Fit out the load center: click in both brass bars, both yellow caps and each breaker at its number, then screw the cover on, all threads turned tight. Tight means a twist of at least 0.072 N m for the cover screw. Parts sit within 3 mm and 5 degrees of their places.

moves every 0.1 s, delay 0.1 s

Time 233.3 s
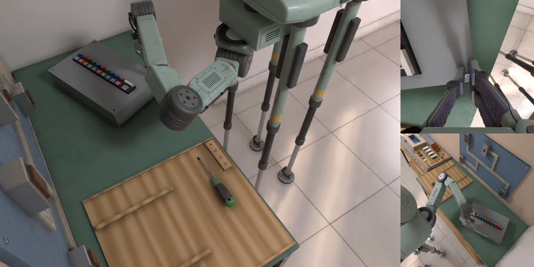C553 R453708479500600500579500562007e484664395

R503500500499560500500e501497500
R503500499499560500500e501499500
R503500499500556500500e502499500
R503500498500553500500e504498499
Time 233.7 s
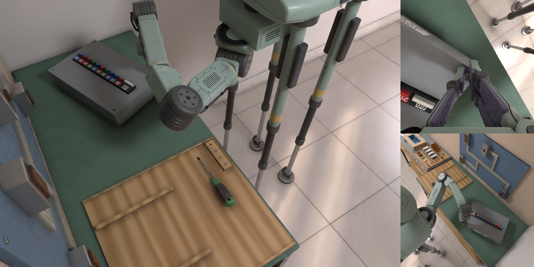C553 R455708479500600500598500482007e484664395

R502500498500550500500e502501499
R502500498499550500500e501501499
R502500498499547500500e500501500
R502500498500547500500e504497499
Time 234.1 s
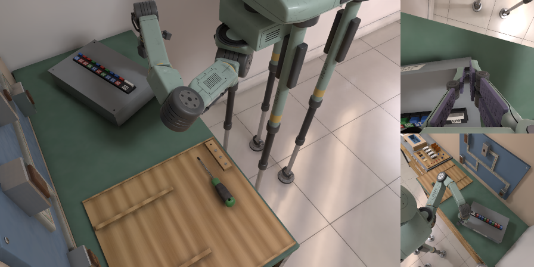C553 R455708479500600500564500423007e485664395

R501500497500547499500e501504498
R501500497500547500500e503501499
R500500497499548500500e503499498
R500500497499548500500e503497499
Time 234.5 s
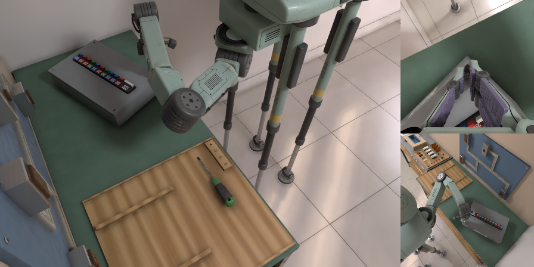C553 R456708478500600501503501400008e486665394

R499500497499547500500e504496499
R499500497500547500500e501503499
R499500498500542500500
R499500498500534500500
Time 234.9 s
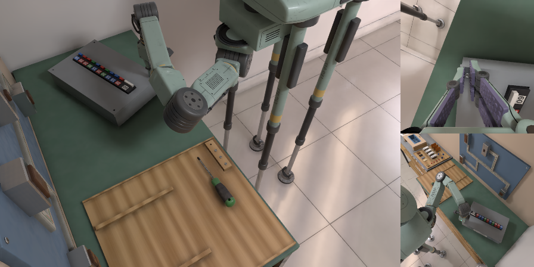C553 R456708477500600500441500419007e487664394

R499500499500521500500
hold
hold
hold
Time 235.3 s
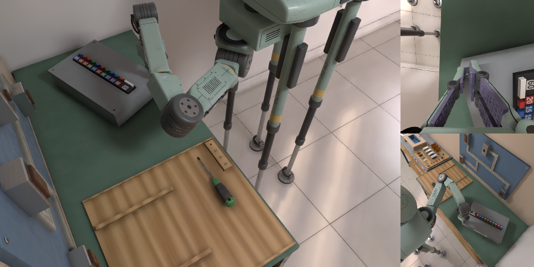C553 R455708476500600500423500436007e485669394

R500500500500500500510
hold
hold
hold
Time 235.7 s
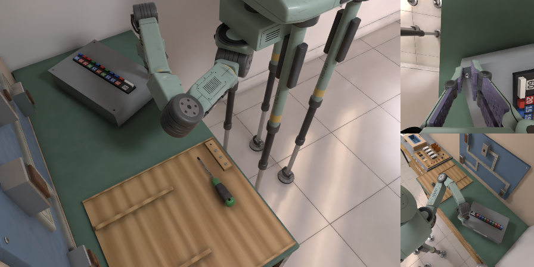C553 R455708476500600500423500436017e485669394

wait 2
R499494495500497500500
R498488488500492500500e513491496
R496486474500481500500e528491489
R495488460500470500500e548483485
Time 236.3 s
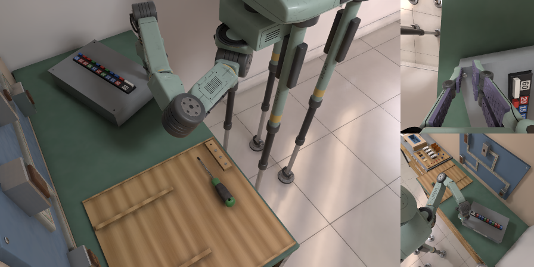C553 R455706474500600500426500433017e487668393

R496493450500462500500e562479485
R499496446499458500500e564481488
R503499448499456500500e557490492
R506500450500455500500e554494496
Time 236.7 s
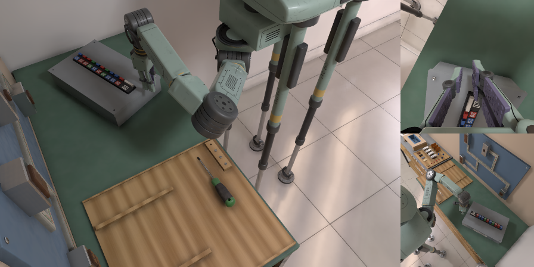C553 R454702456500600500468500405017e509661387

R510500453500455500500e552494499
R514500455499455500500e551493503
R519499457499454500500e552491507
R523500460499454500500e551492510
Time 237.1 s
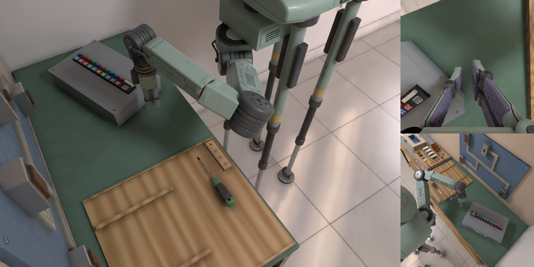C553 R457702436500600501531501405017e531659386

R526500464500455500500e551491514
R530500467500455500500e549494516
R534500470499455500500e549499517
R538501473499455500500
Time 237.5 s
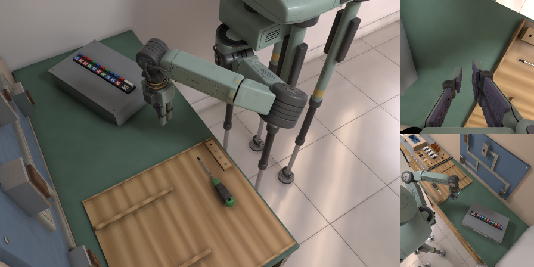C553 R470702419499600500587501451017e558656393

R542503476500455499500
R546504478500454499500
R550508482500455499500
R551512485500457500500e553501544
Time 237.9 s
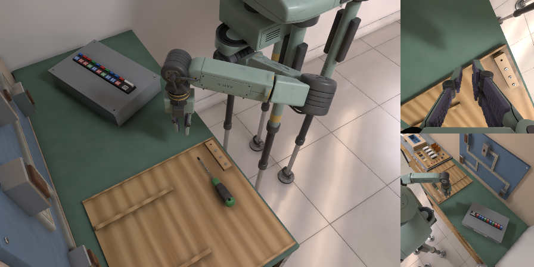C553 R485703410500600500600500505017e574656402

R547518489500463500500
R542523492500468499500
R528525496500479499500
R514521498500490499500
